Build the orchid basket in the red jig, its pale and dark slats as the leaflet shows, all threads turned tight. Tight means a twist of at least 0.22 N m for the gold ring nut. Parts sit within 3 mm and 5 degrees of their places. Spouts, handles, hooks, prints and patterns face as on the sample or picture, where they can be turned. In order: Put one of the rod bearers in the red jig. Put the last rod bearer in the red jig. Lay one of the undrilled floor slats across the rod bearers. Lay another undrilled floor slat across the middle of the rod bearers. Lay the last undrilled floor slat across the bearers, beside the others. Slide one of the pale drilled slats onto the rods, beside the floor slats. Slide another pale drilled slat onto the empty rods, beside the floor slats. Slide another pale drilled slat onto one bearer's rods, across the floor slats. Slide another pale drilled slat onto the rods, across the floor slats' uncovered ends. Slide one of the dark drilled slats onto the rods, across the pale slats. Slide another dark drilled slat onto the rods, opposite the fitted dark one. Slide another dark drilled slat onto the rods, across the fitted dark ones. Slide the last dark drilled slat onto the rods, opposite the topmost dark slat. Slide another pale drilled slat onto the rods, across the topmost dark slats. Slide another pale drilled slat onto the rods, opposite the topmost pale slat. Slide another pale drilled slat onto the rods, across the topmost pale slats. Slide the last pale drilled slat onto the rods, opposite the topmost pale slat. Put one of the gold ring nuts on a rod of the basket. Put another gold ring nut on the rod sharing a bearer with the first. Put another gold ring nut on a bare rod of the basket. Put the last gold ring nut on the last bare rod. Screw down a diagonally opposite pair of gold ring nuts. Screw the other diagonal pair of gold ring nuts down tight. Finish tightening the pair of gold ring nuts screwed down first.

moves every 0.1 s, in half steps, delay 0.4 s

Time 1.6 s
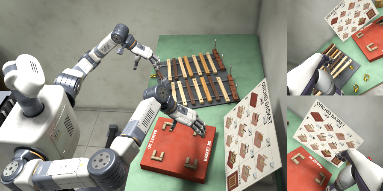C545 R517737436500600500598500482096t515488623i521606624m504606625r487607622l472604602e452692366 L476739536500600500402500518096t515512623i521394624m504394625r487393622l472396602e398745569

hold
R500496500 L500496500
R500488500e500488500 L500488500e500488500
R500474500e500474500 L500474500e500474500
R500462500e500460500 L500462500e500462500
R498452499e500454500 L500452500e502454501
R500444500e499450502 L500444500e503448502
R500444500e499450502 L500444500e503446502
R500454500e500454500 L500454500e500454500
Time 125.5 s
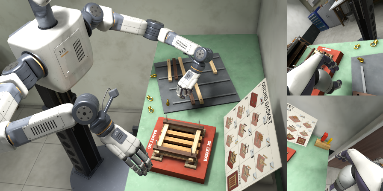C545 R469694377500600500587500450096t515488623i521606624m504606625r487607622l472604602e367659375 L523769518500600499584501555027t515474624i524432625m506432626r490460566l478461559e488714584

L510556543503524499500
L504546521501516498500
L500528507501510498500
hold
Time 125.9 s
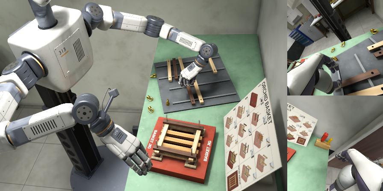C545 R469694377500600500587500450096t515488623i521606624m504606625r487607622l472604602e367659375 L528776541500600500597500523026t515474624i524432625m506432626r490460566l479461560e489712586

L500504500
hold
hold
L501508498
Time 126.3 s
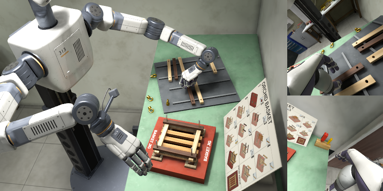C545 R470694377500600500587500450096t515488623i521606624m504606625r487607622l472604602e367659375 L529784547500600500599500511026t515474624i524432625m506432626r490460566l479461560e489713584

L502518497500498500500
L501528498
L500530500t500495500i500505500m500506500
L500528500
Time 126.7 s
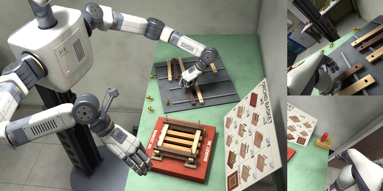C545 R470694377500600500587500450096t515488623i521606624m504606625r487607622l472604602e367659375 L529785547500600500600500510026t515474624i524432625m506432626r490460566l479461560e489714583

L501522498t500495500i500505500m500506500
L500512500t500496500i500505500m500506500
Lt500501500i500505500m500501500
Lt500498499i500501500m500502499
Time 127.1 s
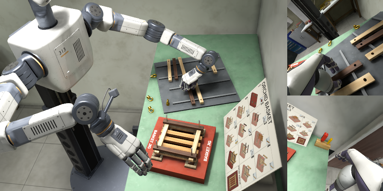C545 R470694377500600500587500450096t515488623i521606624m504606625r487607622l472604602e367659375 L530790547500600501599500511022t515472624i524435625m506435626r490460566l479461560e489715581

Lt501489497i499503498m500505497r500500499l500500499
Lt502480494i498506497m499508496r500500497l500500497
L500492500t503477492i498509497m499510495
L500476500499498502500r500500497l501500497
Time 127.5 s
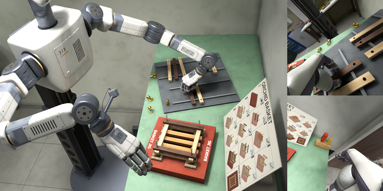C545 R469694377500600500587500450096t515488623i521606624m504606625r487607622l472604602e367659375 L530792546500600500599500511017t515471625i524439626m506439626r490460566l479461560e489716579

L500452496499488502500t502479493i499510497r500500497l501499498
L501428491500472500500m500511495l501499498
L500410477500456500500r500500497l500500498e495472553
L499400458500442500500
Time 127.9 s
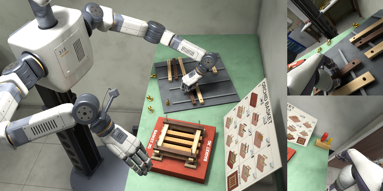C545 R470694377500600500587500450096t515488623i521606624m504606625r487607622l472604602e367659375 L530792547500600500599500511014t515468624i523439625m506439625r490460563l479461557e489716580

L498406436500434500500r500499497l500500498
L496420424500430500500
L495438416499430502500
L497450413497430501500r499499498l500499498
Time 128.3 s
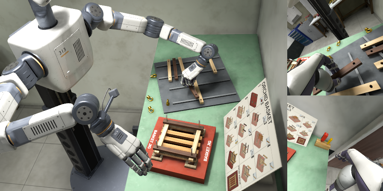C545 R470694377500600500587500450096t515488623i521606624m504606625r487607622l472604602e367659375 L530780544500600500596500527014t515468624i524439625m507439625r490460560l479460555e488713587

L498460411497428501500
L498470411500428500500
L497476410500428500500r500498499l500499499e496504502
L497482410500430500500
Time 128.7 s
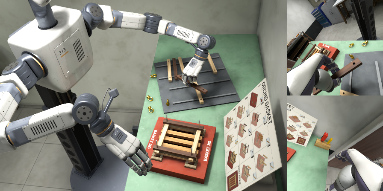C545 R469694377500600500587500450096t515488623i521606624m504606625r487607622l472604602e367659375 L529762528500600500571500570014t515468624i524439625m507439625r490459558l479460553e487710593

L497486410498430499500
L498490408498428499500
L498492408498428499500
L497494406498430499500
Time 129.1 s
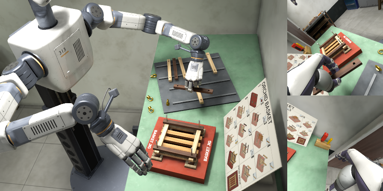C545 R470694377500600500587500450096t515488623i521606624m504606625r487607622l472604602e367659375 L528756511500600500531500595014t515468624i524439625m507439625r490457556l478458551e486711593

L496496403500430500500
L497498401500428500500
L498500400501428498500
L496500396501428498500
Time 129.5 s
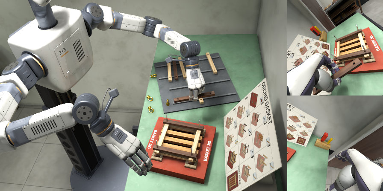C545 R470694377500600500587500450096t515488623i521606624m504606625r487607622l472604602e367659375 L528755496500600500490500599014t515468624i524439625m507439625r490457556l478458551e486714590

L496500391501430498500
L495502389501430498500
L496504391501438498500
L496508403501448498500
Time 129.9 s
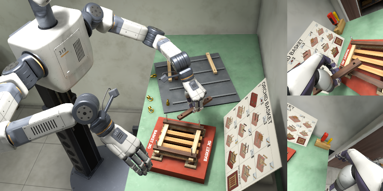C545 R470694377500600500587500450096t515488623i521606624m504606625r487607622l472604602e367659375 L527754475500600500441500581014t515468624i524439625m507439625r490457556l478458551e487720575

L497512425501460498500
L498516452500474500500
L498514476500486500500
hold
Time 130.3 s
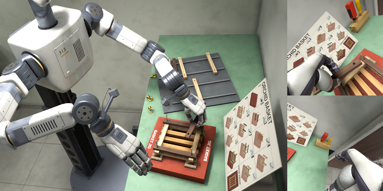C545 R470694377500600500587500450096t515488623i521606624m504606625r487607622l472604602e367659375 L527754456500600500415500552014t515468624i524439625m507439625r490457556l478458551e486725548

hold
L500500500
hold
hold
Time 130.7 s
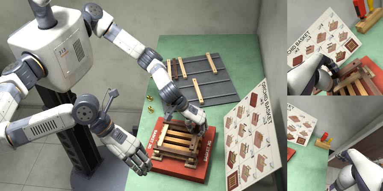C545 R469694377500600500587500450096t515488623i521606624m504606625r487607622l472604602e367659375 L526757445500600500406500533014t515468624i524439625m507439625r490457556l478458551e482724533

L497502501499502502500
L496502502499504502500
L496504502
L499504502
L500506500499500502500t501480493m499510496
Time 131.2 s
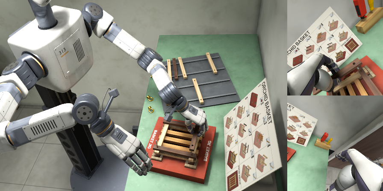C545 R469694377500600500587500450096t515488623i521606624m504606625r487607622l472604602e367659375 L526757445500600500406500533014t515468624i524439625m507439625r490457556l478458551e482724533

L500506500
L500508500
L500510500
L500512500
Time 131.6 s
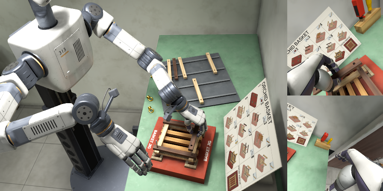C545 R470694377500600500587500450096t515488623i521606624m504606625r487607622l472604602e367659375 L525758445500600499406500535014t515468624i524439625m507439625r490457556l478458551e482725534

L500512500
L500512500
hold
hold
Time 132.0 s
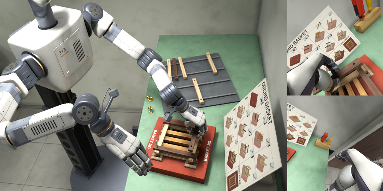C545 R469694377500600500587500450096t515488623i521606624m504606625r487607622l472604602e367659375 L525759445499600499406499535014t515468624i524439625m507439626r490457556l478458551e482726534

hold
L500506500
L500516500
L500528500
